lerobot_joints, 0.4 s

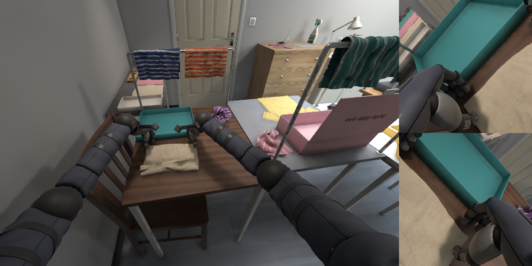R joints 60 9 -50 56 34 -65 22, 719 -70 813, -3 0 -100, 97 23 -3, 42, tips 15 19 124, 21 76 125, 4 78 125, -13 76 122, -28 78 109. L joints 60 14 -43 53 38 -63 9, 738 145 819, -3 1 -100, -97 25 3, 38, tips 15 -21 124, 21 -73 125, 4 -74 125, -12 -76 122, -27 -78 109. Torso joints 637. Base. Head -9 40. Camera 135 -13 1359, 76 -12 -64, -16 -99 0
{"right_j1.pos": 59.7, "right_j2.pos": 9.4, "right_j3.pos": -50.0, "right_j4.pos": 56.4, "right_j5.pos": 34.0, "right_j6.pos": -64.6, "right_j7.pos": 21.5, "right_grip.pos": 44, "right_thumb_x.pos": 15.1, "right_thumb_y.pos": 19.3, "right_thumb_z.pos": 124.5, "right_index_x.pos": 21.0, "right_index_y.pos": 75.5, "right_index_z.pos": 125.4, "right_middle_x.pos": 4.1, "right_middle_y.pos": 77.5, "right_middle_z.pos": 125.2, "right_ring_x.pos": -12.6, "right_ring_y.pos": 75.8, "right_ring_z.pos": 122.1, "right_little_x.pos": -27.6, "right_little_y.pos": 77.9, "right_little_z.pos": 109.3, "left_j1.pos": 59.9, "left_j2.pos": 14.1, "left_j3.pos": -43.5, "left_j4.pos": 53.1, "left_j5.pos": 38.4, "left_j6.pos": -63.5, "left_j7.pos": 9.5, "left_grip.pos": 39, "left_thumb_x.pos": 15.2, "left_thumb_y.pos": -21.1, "left_thumb_z.pos": 124.1, "left_index_x.pos": 21.0, "left_index_y.pos": -73.5, "left_index_z.pos": 125.3, "left_middle_x.pos": 4.0, "left_middle_y.pos": -74.1, "left_middle_z.pos": 124.9, "left_ring_x.pos": -12.4, "left_ring_y.pos": -75.8, "left_ring_z.pos": 121.7, "left_little_x.pos": -27.5, "left_little_y.pos": -78.0, "left_little_z.pos": 109.2, "t1.pos": 637.2, "forward.pos": 0.0, "left.pos": 0.0, "turn_left.pos": 0.0, "pan.pos": -9.0, "tilt.pos": 39.6}

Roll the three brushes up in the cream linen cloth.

{"right_j1.pos": 59.1, "right_j2.pos": 9.2, "right_j3.pos": -50.2, "right_j4.pos": 55.6, "right_j5.pos": 33.5, "right_j6.pos": -63.5, "right_j7.pos": 21.5, "right_grip.pos": 44, "right_thumb_x.pos": 15.1, "right_thumb_y.pos": 18.0, "right_thumb_z.pos": 124.4, "right_index_x.pos": 21.1, "right_index_y.pos": 75.1, "right_index_z.pos": 125.3, "right_middle_x.pos": 4.1, "right_middle_y.pos": 75.2, "right_middle_z.pos": 125.2, "right_ring_x.pos": -12.6, "right_ring_y.pos": 75.6, "right_ring_z.pos": 122.1, "right_little_x.pos": -27.6, "right_little_y.pos": 77.7, "right_little_z.pos": 109.3, "left_j1.pos": 59.0, "left_j2.pos": 13.7, "left_j3.pos": -43.5, "left_j4.pos": 51.5, "left_j5.pos": 38.0, "left_j6.pos": -61.4, "left_j7.pos": 8.9, "left_grip.pos": 44, "left_thumb_x.pos": 15.3, "left_thumb_y.pos": -18.3, "left_thumb_z.pos": 124.7, "left_index_x.pos": 21.1, "left_index_y.pos": -75.4, "left_index_z.pos": 125.5, "left_middle_x.pos": 4.0, "left_middle_y.pos": -75.5, "left_middle_z.pos": 125.1, "left_ring_x.pos": -12.4, "left_ring_y.pos": -75.6, "left_ring_z.pos": 121.7, "left_little_x.pos": -27.3, "left_little_y.pos": -77.8, "left_little_z.pos": 109.2, "t1.pos": 637.2, "forward.pos": 0.0, "left.pos": 0.0, "turn_left.pos": 0.0, "pan.pos": -9.0, "tilt.pos": 39.6}
